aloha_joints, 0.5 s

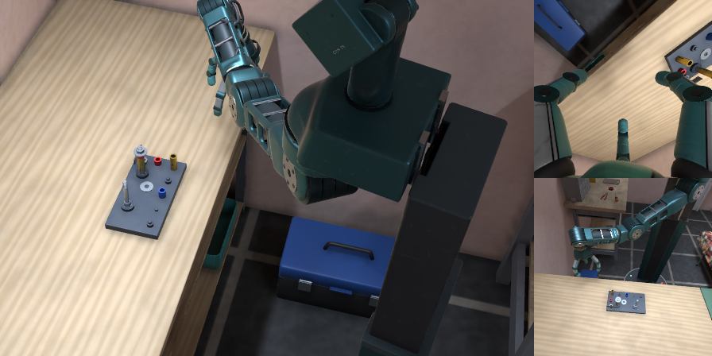R joints 46 58 46 -31 -109 -90, 445 -420 134, 12 14 -98, 82 55 17, 108, tips 0 -65 153, 53 30 153, -53 30 153. Torso joints 659. Base. Camera -150 828 1432, 24 -61 -75, -91 -42 5
[0.806, 1.017, 0.798, -0.540, -1.906, -1.578, 0.73, 0.000, -0.065, 0.153, 0.053, 0.030, 0.153, -0.053, 0.030, 0.153, 0.659, 0.000, 0.000, 0.000]

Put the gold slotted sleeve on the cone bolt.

[0.669, 0.835, 1.183, -0.447, -1.796, -2.063, 0.48, 0.000, -0.050, 0.153, 0.034, 0.019, 0.153, -0.034, 0.019, 0.153, 0.659, 0.000, 0.000, 0.000]
